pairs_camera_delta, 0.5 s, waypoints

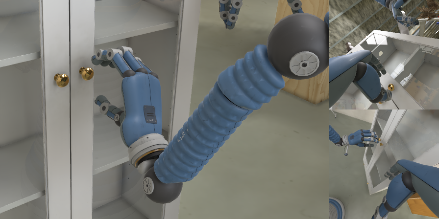R 265 -251 1469, 14 88 46, -99 12 7, 154, tips 26 -17 196, 37 167 198, 7 168 200, -22 168 194. L -135 -64 1316, -67 -31 67, -27 95 17, 69, tips 27 -27 198, 37 -122 200, 7 -123 199, -22 -123 194. Camera 1618, 7 -88 -46

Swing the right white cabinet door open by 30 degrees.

R: position x=+0 y=+0 z=+0 thumb thumb_x=+0 thumb_y=+0 thumb_z=+0 | L: position x=-28 y=-13 z=+30 grip=-20 thumb thumb_x=+0 thumb_y=-7 thumb_z=+0 index index_x=+0 index_y=+10 index_z=+0 middle middle_x=+0 middle_y=+9 middle_z=+0 ring ring_x=+0 ring_y=+11 ring_z=+0
